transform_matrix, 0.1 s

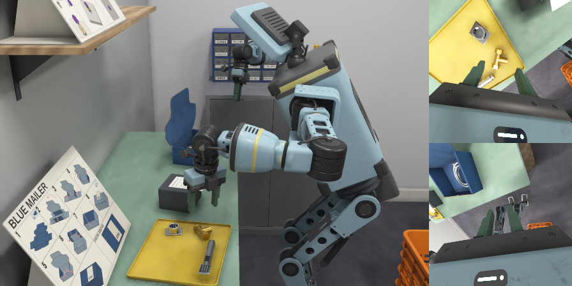R 387 -267 180, 4 41 -91, -9 -91 -41, 30. L 340 571 104, 9 -9 -99, -71 -70 0, 66. Base. Camera 63 1674 751, 20 -91 -37, -98 -21 0
right matrix: 0.995 -0.090 0.040 0.387 -0.099 -0.907 0.410 -0.267 0.000 -0.412 -0.911 0.180; gripper: 0.030
left matrix: 0.695 -0.713 0.090 0.340 -0.707 -0.701 -0.090 0.571 0.127 -0.001 -0.992 0.104; gripper: 0.066
base: 0.000 0.000 0.000

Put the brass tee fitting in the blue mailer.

right matrix: 0.995 -0.090 0.040 0.388 -0.099 -0.907 0.410 -0.267 0.000 -0.412 -0.911 0.180
left matrix: 0.695 -0.713 0.091 0.339 -0.707 -0.701 -0.091 0.570 0.129 -0.001 -0.992 0.070
